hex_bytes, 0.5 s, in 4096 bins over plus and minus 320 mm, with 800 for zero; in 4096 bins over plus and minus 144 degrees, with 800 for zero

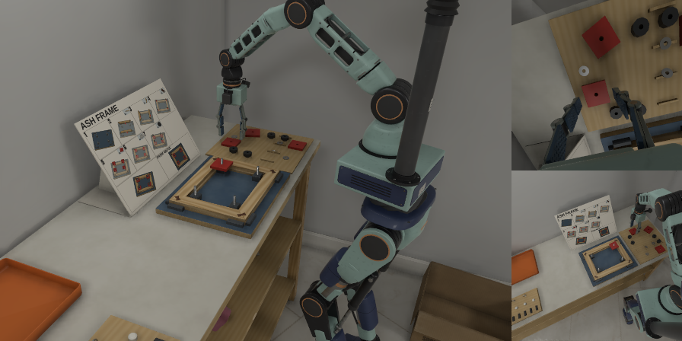R -65 723 1522, 0 100 0, 93 0 -36, 72. Base. Camera 772, 2 50 86, 100 -4 0

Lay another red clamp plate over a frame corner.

7FA7FB8788008008007A6800800800
